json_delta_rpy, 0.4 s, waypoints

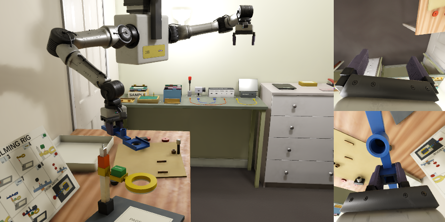R 336 -580 270, -1 0 -100, -22 -97 0, 31. L 522 280 592, 4 -7 -100, -97 -25 -2, 94. Base. Camera 1199 -1383 691, -57 77 -28, 81 59 0

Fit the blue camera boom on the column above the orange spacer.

{"right": {"position": {"x": 88.7, "y": -132.9, "z": 51.8}, "rotation": {"roll": -0.3, "pitch": 0.3, "yaw": 21.2}, "grip": 0.23}, "left": {"position": {"x": 0.0, "y": -0.1, "z": 0.0}}}
